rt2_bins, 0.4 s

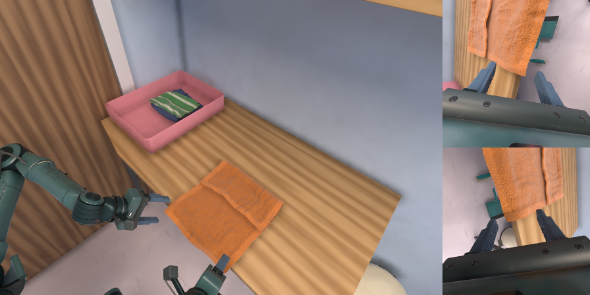R 470 -126 807, 72 24 -65, 67 0 74, 70. L 468 126 807, 72 -24 -65, -67 0 -74, 70. Base. Camera 331 -259 1475, 50 47 -72, 70 -71 2

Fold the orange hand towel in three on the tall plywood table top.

0 128 128 99 132 98 131 93 128 128 99 126 99 124 93 128 128 128
